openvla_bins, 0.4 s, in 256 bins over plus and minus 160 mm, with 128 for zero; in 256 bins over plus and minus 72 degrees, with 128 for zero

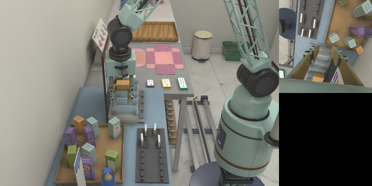R -80 32 1238, -1 76 65, -99 7 -10, 51. Camera 914, 0 -83 -56

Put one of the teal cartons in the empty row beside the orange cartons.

66 151 114 131 174 159 74
